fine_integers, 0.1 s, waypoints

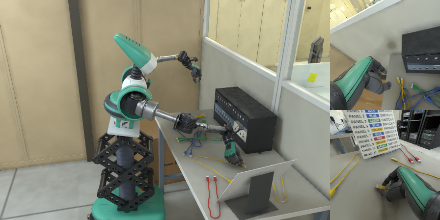R 649 -308 774, 53 -36 -77, -52 -85 4, 0, tips 16 36 124, 16 59 125, 7 44 69, -10 40 60, -21 40 55. L 490 346 1056, 14 -17 -98, -76 -65 0, 14, tips 15 -26 125, 15 -67 126, 7 -43 74, -10 -40 66, -21 -39 60. Base. Camera 117 -1755 1776, 6 91 -41, 100 -7 0
64898,-30756,77407,26636,-7285,9420,46,1601,3575,12387,1600,5869,12475,665,4373,6863,-953,3985,6004,-2116,3951,5478,49033,34637,105642,27549,-12729,3034,1415,1497,-2613,12465,1535,-6720,12569,661,-4337,7414,-973,-3995,6585,-2139,-3881,5965,0,0,0

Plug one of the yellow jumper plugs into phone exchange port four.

64907,-30759,78002,26551,-7312,9378,0,1745,5797,11470,1996,3760,11533,660,4365,6749,-959,3997,5877,-2014,4053,5380,49045,34624,105646,27550,-12730,3029,1429,1565,-2577,12464,1522,-6695,12567,652,-4360,7362,-975,-3994,6555,-2124,-3895,5911,0,2,4
